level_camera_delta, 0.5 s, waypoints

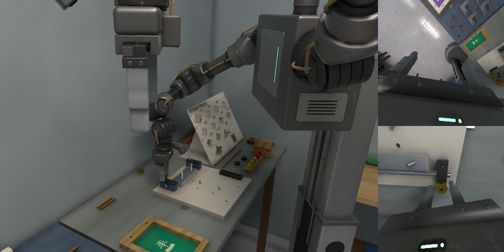R -91 629 1078, 0 100 0, -24 0 -97, 39. L -55 116 378, 0 100 0, -2 0 100, 110. Base. Camera 703, 1 36 93, 100 -2 0

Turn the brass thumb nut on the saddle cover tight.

R499499500500443500500 L500500500 B500500500
